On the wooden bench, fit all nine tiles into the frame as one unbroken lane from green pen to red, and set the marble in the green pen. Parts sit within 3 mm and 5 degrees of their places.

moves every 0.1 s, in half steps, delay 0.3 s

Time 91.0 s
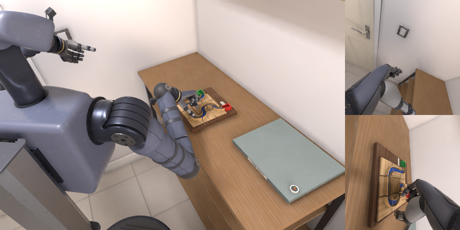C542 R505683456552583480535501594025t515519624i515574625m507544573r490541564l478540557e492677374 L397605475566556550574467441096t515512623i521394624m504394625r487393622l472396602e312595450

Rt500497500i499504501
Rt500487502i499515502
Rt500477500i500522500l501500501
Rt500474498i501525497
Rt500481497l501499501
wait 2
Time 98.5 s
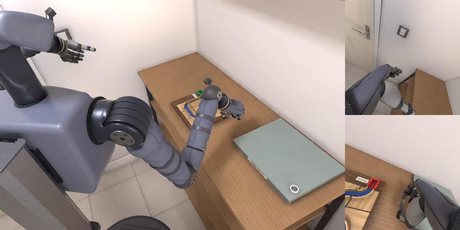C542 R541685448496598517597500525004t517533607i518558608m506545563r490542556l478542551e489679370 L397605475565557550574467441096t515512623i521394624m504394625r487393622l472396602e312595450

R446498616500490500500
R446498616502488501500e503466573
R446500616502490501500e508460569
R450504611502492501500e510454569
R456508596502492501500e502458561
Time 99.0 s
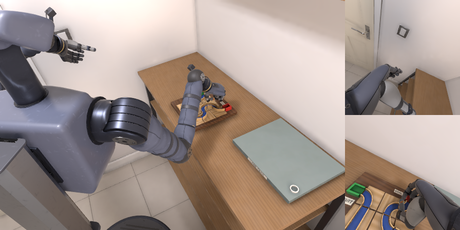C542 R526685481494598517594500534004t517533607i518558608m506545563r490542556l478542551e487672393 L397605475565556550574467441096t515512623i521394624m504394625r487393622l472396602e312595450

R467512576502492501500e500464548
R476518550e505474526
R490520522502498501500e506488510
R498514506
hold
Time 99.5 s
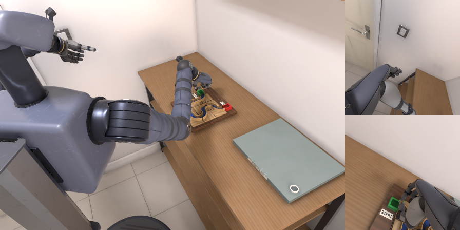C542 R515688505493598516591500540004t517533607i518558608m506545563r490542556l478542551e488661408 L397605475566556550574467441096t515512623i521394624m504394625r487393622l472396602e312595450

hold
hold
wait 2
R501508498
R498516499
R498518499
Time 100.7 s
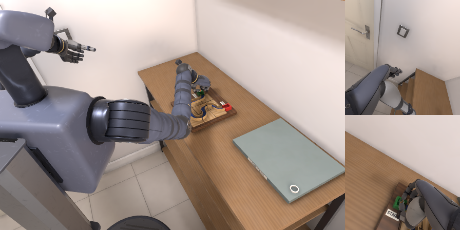C542 R515694505493598517591500541004t517533607i518558608m506545563r490542556l478542551e487662407 L397605475566556550574467441096t515512623i521394624m504394625r487393622l472396602e312595450

hold
Rt500502499i501497499
Rt500500501i500499500
Rt500498500i500502500
Rt500497500i499503500
Rt500495500i499504500
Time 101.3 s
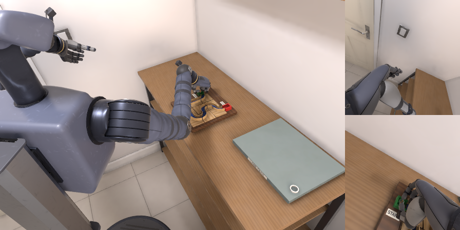C542 R515694505493598517591500541004t517533607i518558609m506545563r490542556l478542551e487662407 L397605475566556550574467441096t515512623i521394624m504394625r487393622l472396602e312595450

Rt500493500i499508499m500499503r500499502l500499501
Rt500493500i499509499m500499506r500497503l501497503
Ri499505499r500499506l500499504
Rt499497500i500501500m500500506r500499504l500499503
Rt500502500i500499500m500500506r500500503l501500506
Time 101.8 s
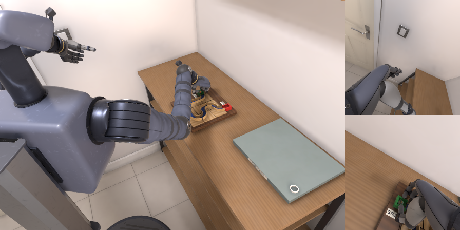C542 R515694505493598517591500541015t517525606i517567608m506544566r490541558l478540552e487662407 L397605475566556550574467441096t515512623i521394624m504394625r487393622l472396602e312595450

Rt500504500r500500502
Ri500499500r500500502
Rm500500501r500500502l500500501
Rr500500502
R500492500t500502499r500500502
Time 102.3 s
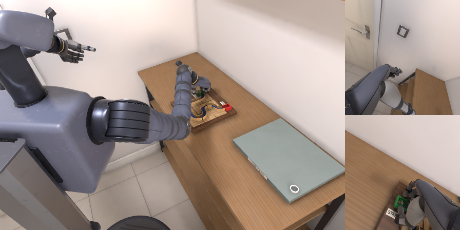C542 R515694505493598517591500541015t517525607i517568607m506543574r490540564l479540559e487662407 L397604475566556550574467441096t515512623i521394624m504394625r487393622l472396602e312595450

R502480501
R502462499
R502442494
R509426484
R518416470
R527418453
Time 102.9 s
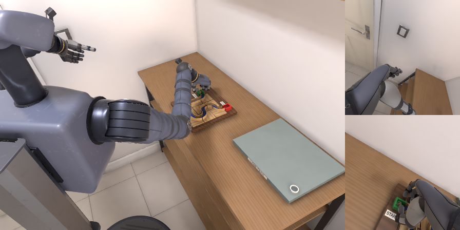C542 R515688505493598517591500541013t517527606i517567607m506543574r490540566l479539559e488660408 L397605475566557550574467441096t515512623i521394624m504394625r487393622l472396602e312595450

R535428439
R538444436
R535460441e537502471
R527476453
R519486468498500499500
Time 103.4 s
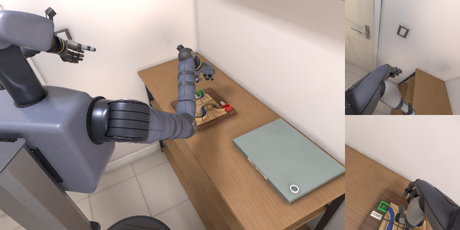C542 R522667493493598517591499541013t517527606i517567607m506543574r490540566l479539559e496660404 L397605475566556550574467441096t515512623i521394624m504394625r487393622l472396602e312595450

R511492482
hold
R501500498
hold
hold
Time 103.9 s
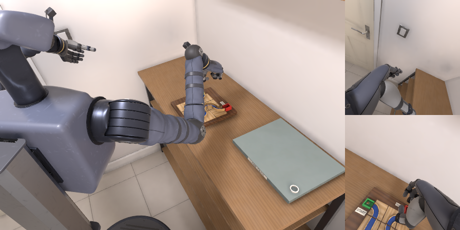C542 R527662484493598517591500541013t517527606i517567607m506543574r490540566l479539559e500661400 L397605475566556550574467441096t515512623i521394624m504394625r487393622l472396602e312595450

hold
hold
hold
hold
hold
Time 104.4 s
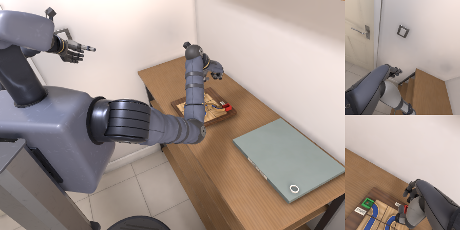C542 R527662484493598516591500541013t517527606i517567607m506543574r490540566l479539559e500661400 L397605475566556550574467441096t515512623i521394624m504394625r487393622l472396602e312595450

hold
hold
hold
hold
hold
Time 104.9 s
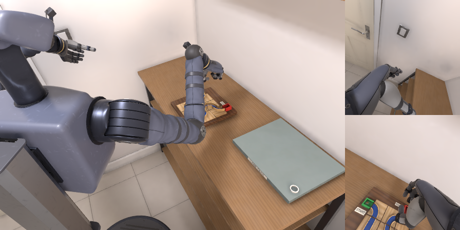C542 R527662484493598516591500541013t517527606i517567607m506543574r490540566l479539559e500661400 L397605475566556550574467441096t515512623i521394624m504394625r487393622l472396602e312595450

done
